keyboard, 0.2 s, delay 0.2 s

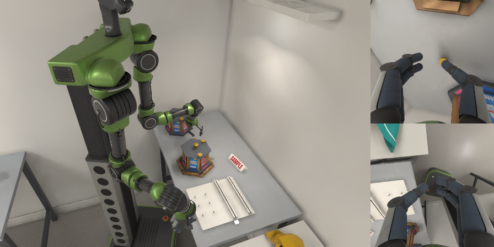R -6 963 543, -11 99 -3, -94 -11 -33, 16, tips 0 -17 145, 12 16 146, -12 16 147. L 91 1082 1313, 34 94 -5, -93 35 12, 37, tips 0 27 145, 12 -27 147, -12 -26 146. Base. Camera 2020, 0 60 80, 100 -1 0

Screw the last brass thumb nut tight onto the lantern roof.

L> a2 f11 w10 i3 e8 j5
